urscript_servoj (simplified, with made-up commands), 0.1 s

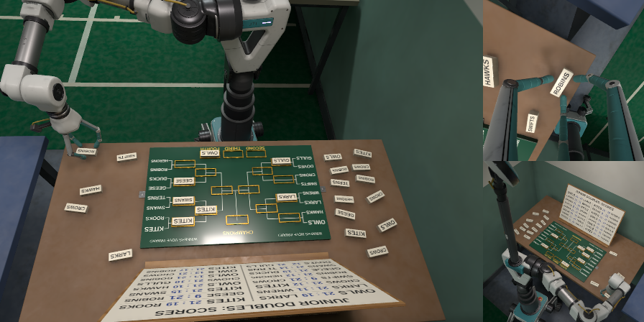R joints 78 121 -89 105 -85 73 -1, 238 -618 821, 0 0 -100, -97 26 0, 48, tips 0 -31 200, 26 15 200, -26 15 200. Torso joints 270. Base. Camera 887 -286 1743, -47 18 -87, 23 97 8
servoj([1.3678, 2.1112, -1.5539, 1.8324, -1.4786, 1.2794, -0.0260])
rq_move(185)
set_thumb([0.000, -0.031, 0.200])
set_index([0.026, 0.015, 0.200])
set_middle([-0.026, 0.015, 0.200])
set_torso([0.270])
set_base([0.000, 0.000, 0.0000])

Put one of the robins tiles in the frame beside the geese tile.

servoj([1.3664, 2.1092, -1.5642, 1.8315, -1.4810, 1.2670, -0.0265])
set_base([0.000, 0.000, -0.0002])
